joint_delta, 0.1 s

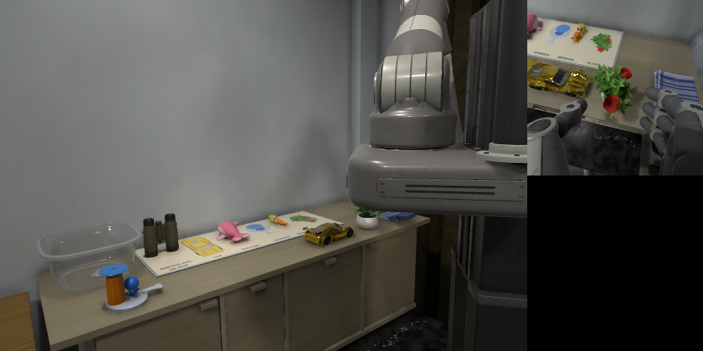R joints 97 52 -12 113 73 62 -84, 90 -545 106, 63 -34 -70, -47 -88 0, 96, tips 0 -60 176, 30 58 178, 0 58 178, -30 58 178. Torso joints 867. Base. Camera 118 734 421, 29 -94 -17, -96 -29 -4

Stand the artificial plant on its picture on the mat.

R478537511471529482507501t500500500i500500500m500501500r500500500 B500500500
